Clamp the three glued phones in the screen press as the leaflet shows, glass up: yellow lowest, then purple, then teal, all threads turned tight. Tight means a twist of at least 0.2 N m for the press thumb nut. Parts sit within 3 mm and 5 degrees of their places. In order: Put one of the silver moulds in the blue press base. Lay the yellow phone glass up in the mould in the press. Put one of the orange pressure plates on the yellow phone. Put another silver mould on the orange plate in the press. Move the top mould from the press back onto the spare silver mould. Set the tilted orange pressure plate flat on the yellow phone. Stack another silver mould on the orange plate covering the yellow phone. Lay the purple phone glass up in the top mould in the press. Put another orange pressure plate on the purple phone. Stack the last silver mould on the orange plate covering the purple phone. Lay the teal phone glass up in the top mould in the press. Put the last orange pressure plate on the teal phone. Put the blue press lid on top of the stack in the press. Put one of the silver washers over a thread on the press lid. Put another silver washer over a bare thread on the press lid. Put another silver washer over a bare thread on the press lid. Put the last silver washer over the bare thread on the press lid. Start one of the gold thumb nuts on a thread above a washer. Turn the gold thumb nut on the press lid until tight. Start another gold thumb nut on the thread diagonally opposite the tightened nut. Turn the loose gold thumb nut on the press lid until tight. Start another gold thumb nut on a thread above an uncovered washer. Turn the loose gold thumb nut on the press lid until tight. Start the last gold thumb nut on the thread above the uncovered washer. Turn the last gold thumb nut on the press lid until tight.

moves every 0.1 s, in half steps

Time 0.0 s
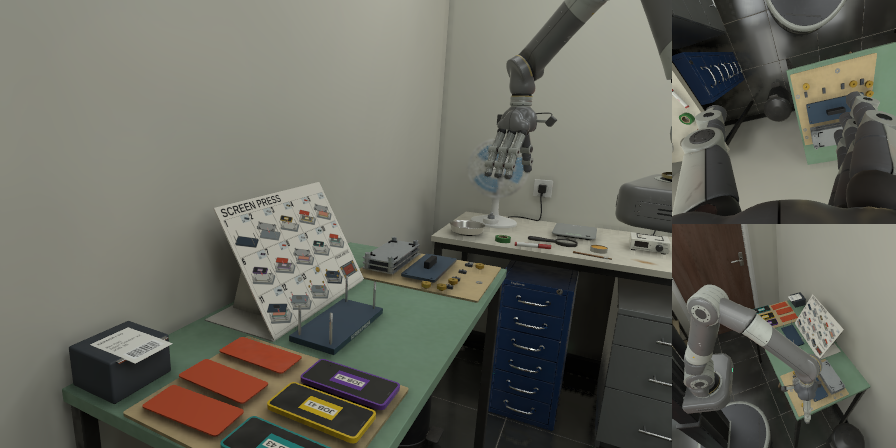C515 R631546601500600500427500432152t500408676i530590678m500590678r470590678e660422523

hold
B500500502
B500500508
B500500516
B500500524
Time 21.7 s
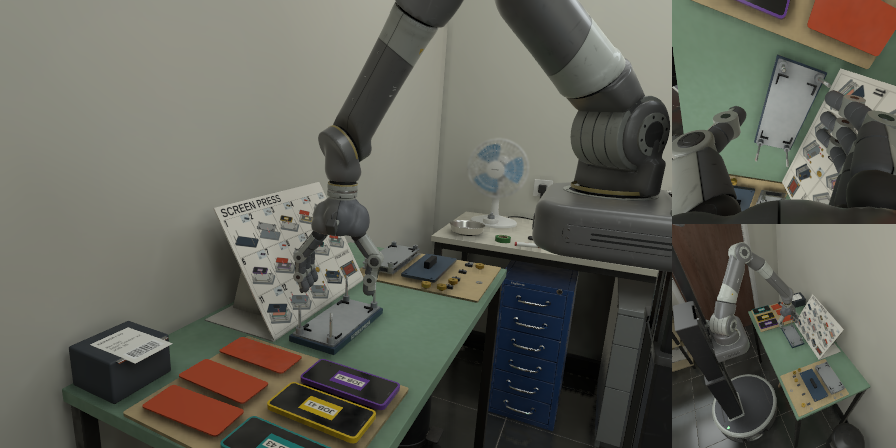C515 R501590480498600500402498522104t500435676i530562678m500562678r470562678e551446440

R487496399500440498500e524488468
R487500397500434500500
R487500397500432500500
R487500397500432500500
R487500397500434500500
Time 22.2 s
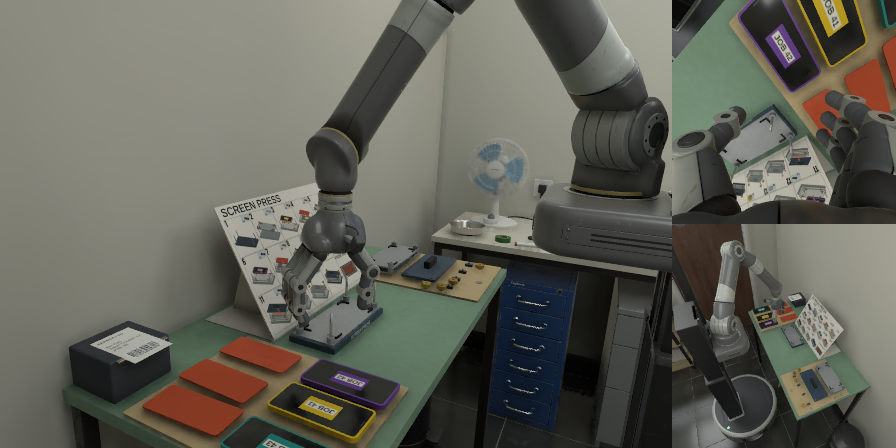C515 R497590452498600500409498459104t500435676i530562678m500562678r470562678e556444433

R487500399500436500500
R487502397500440500500e508508469
R489504398500446498500e505512465
R489508400500452500500e501516467
R488512405498460500500e497520466
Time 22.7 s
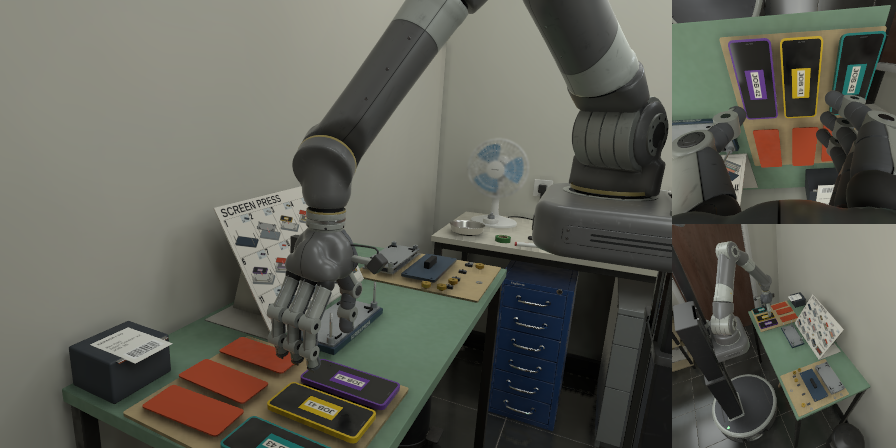C515 R494592423499600499443499418104t500435676i530562678m500562678r470562678e558446424

R491518425498476500500e494522471
R493526453
R497520476
R499508492
hold
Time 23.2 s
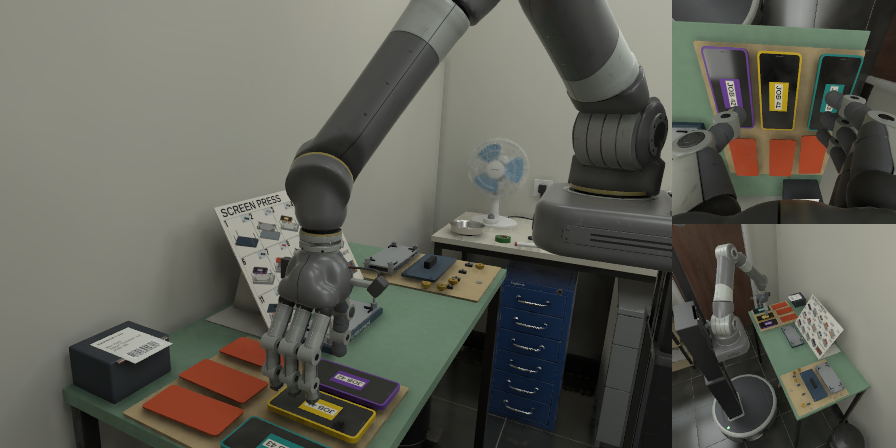C515 R492596413499600499449499414104t500435676i530562678m500562678r470562678e556451418

hold
hold
hold
hold
R500516502500498500500t500508500i500495500m500495500r500495500
R500534502t500513500i500488500m500488500r500488500
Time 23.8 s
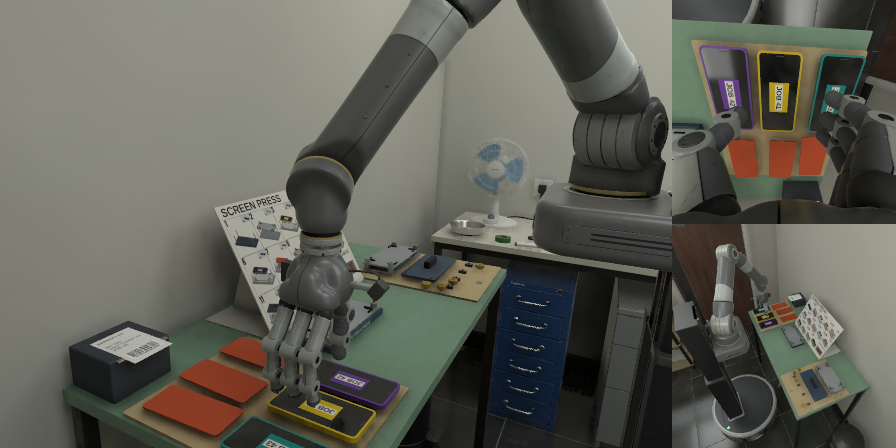C515 R493598414499600499449499414098t500439676i530560678m500560678r470560678e556452418

R500542500i500488500m500488500r500488500
R500542498t500502500i500501500m500501500r500501500
R502540500t500509500i500498500m500498500r500498500
R500536502t500498500i500497500m500497500r500497500
R500528500t500503500
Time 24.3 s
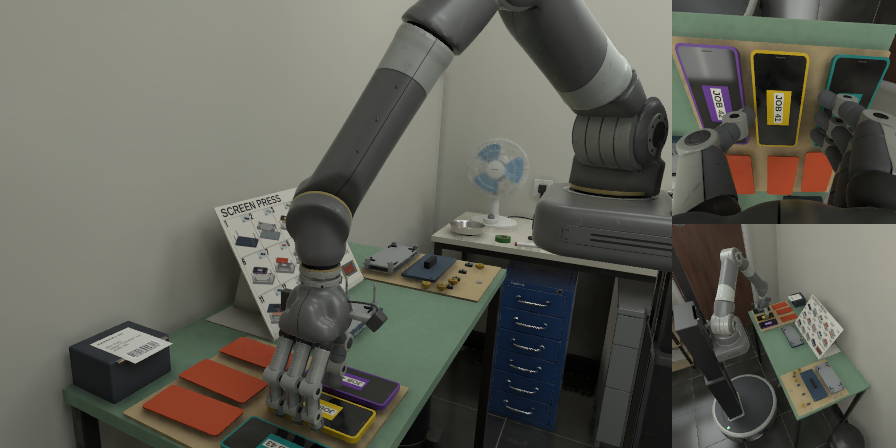C515 R492610414499600499449499414080t500448676i530551678m500551678r470551678e550459418

R500520500t500508499i500496500m500496500r500496500
R503510504t500501500i500499500m500499500r500499500
R505506507
R505506507t500497500
R503508508
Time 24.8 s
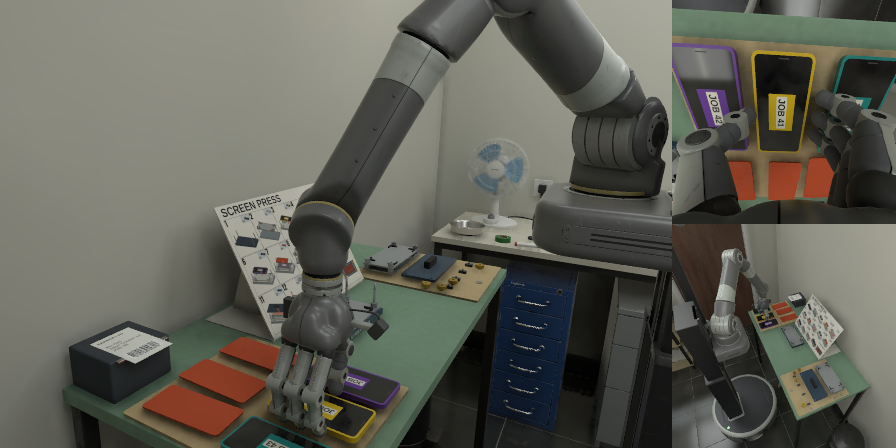C515 R493612415499600499449498414076t500450676i530549678m500549678r470549678e548461418

R503510506
R503512504
R502508502t500498500
R502504500
hold
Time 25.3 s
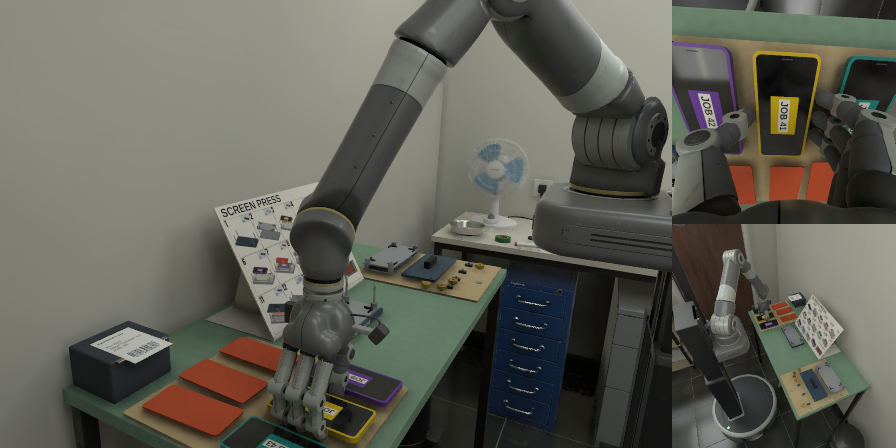C515 R494615415499600499449498414077t500449676i530549678m500549678r470549678e547462419

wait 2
Rt500505500i500495500m500495500r500495500
hold
Rt500505500i500495500m500495500r500495500
Rt500501500i500499500m500499500r500499500
Rt500505500i500498500m500498500r500498500
Rt500510499i500496499m500496499r500496499
Rt500512498i500494499m500495499r500495499
hold
Rt500512498i500494499m500493499r500494499
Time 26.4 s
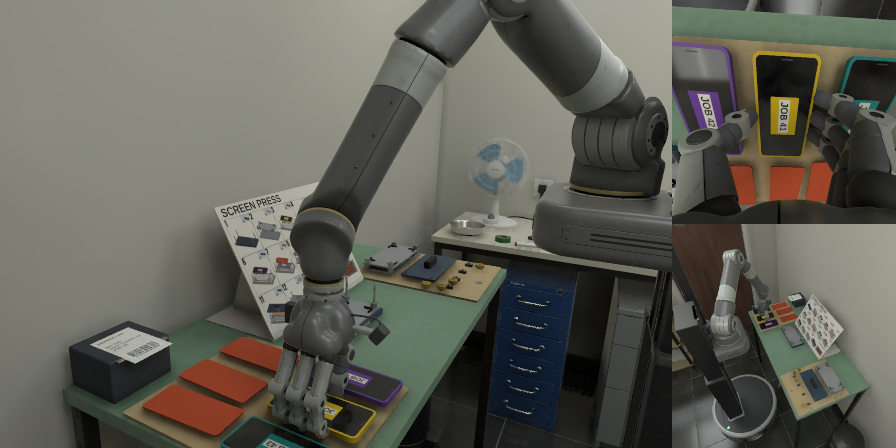C515 R494615416499600499449498414071t500452676i530546678m500546678r470546678e547462419

hold
R500496500t500511499
R500494500
R500490500
R500484502
R500474502
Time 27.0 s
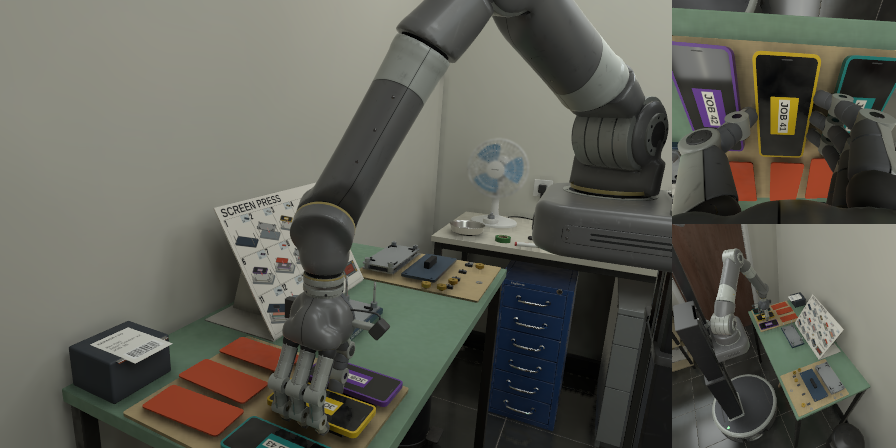C515 R494612416499600499449498414070t500452676i530546678m500545678r470545678e548460419

R500460500e521478495
R501446504e528468498
R502434514
R506436538500510500500
R508446568500526500500
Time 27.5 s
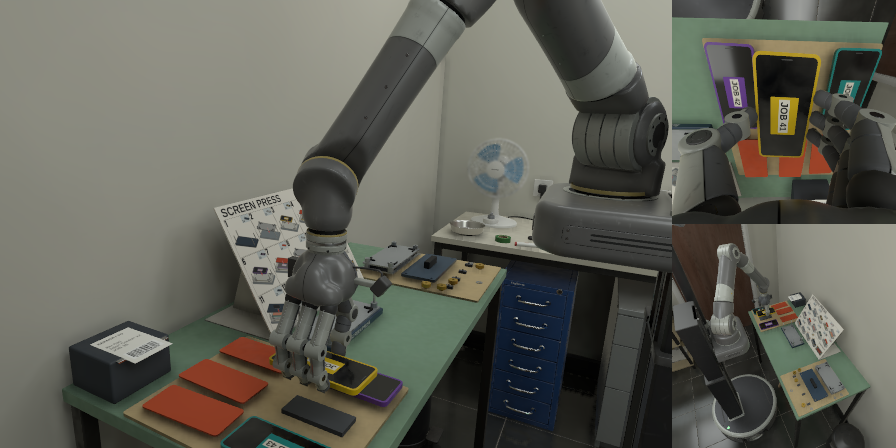C515 R494597422498600498444498417070t500452676i530546678m500545678r470545678e555450421

R509462588500540498500
R510478596500550498500
R510492598502558498500
R510496598502564500500e494498513
R512498595500566500500e492502513
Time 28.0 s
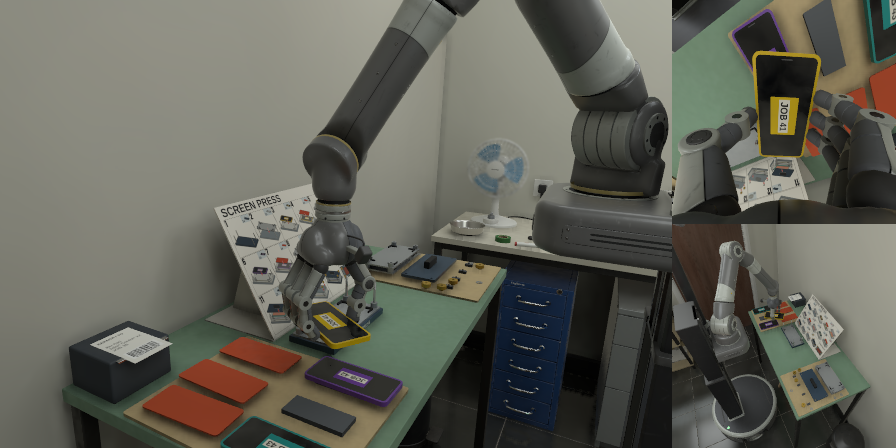C515 R497592448498600499409498458070t500452676i530546678m500545678r470545678e556445429

R512500593500568500500
R510498596502568500500
R512498595502566500500
R512500595500564500500
R510500598500560500500
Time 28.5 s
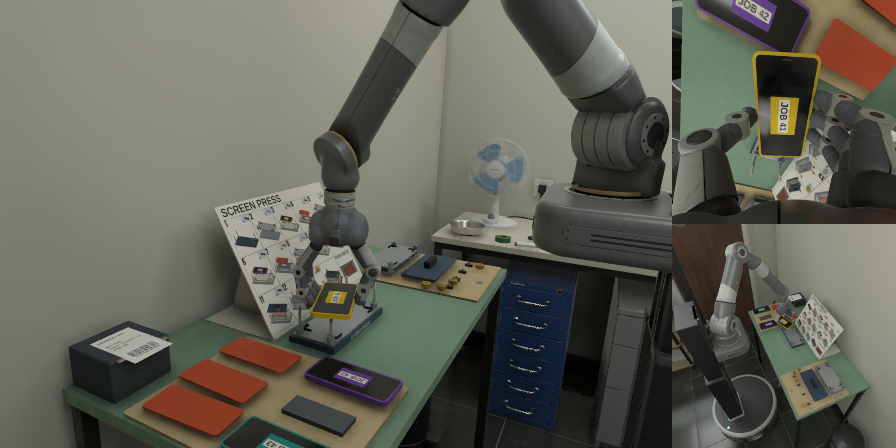C515 R500592472498600500401498516070t500452676i530546678m500545678r470545678e552447436

R510500598500554500500e475518524
R510500594502546500500
R509508575502532500500
R505516550500516500500
R504516528
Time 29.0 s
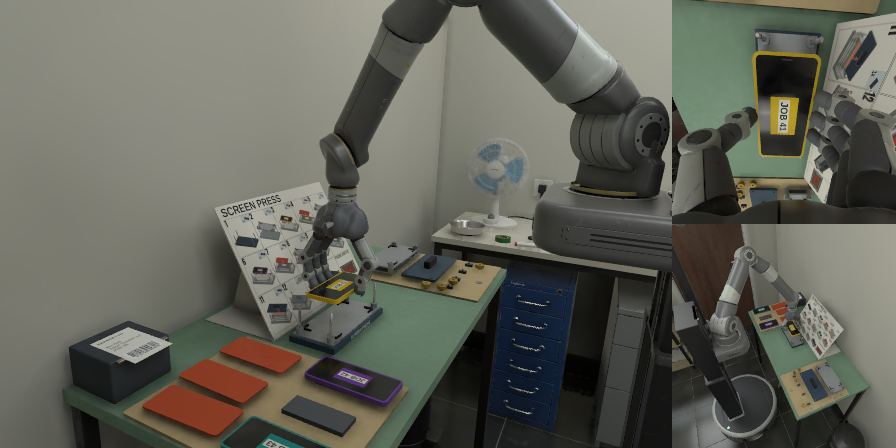C515 R502595495499600500414499551070t500452676i530546678m500545678r470545678e545452443

R501506510
hold
hold
hold
hold
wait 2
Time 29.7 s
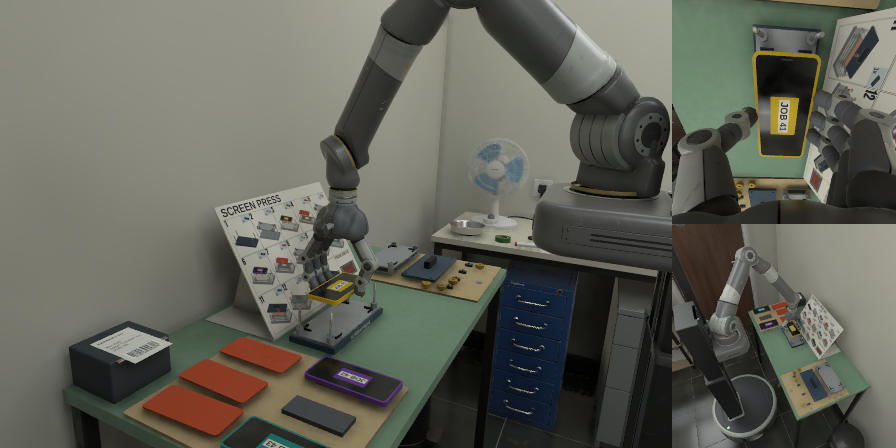C515 R502596496499600501414499550070t500452676i530546678m500545678r470545678e545452444

R500516500
R500534500
R500546502
R500548500
R500544500
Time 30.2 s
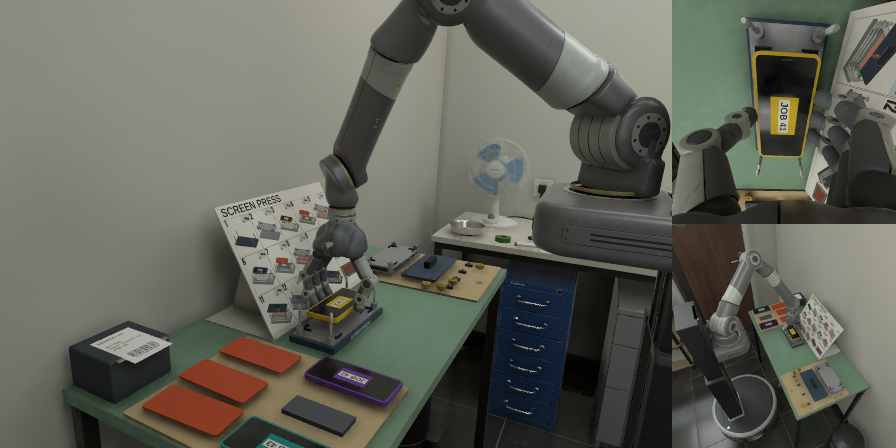C515 R502606496499600501414499550070t500452676i530546678m500545678r470545678e540458447

R500534500
R500522500
R502514500e492512499
R500508500
R500504500
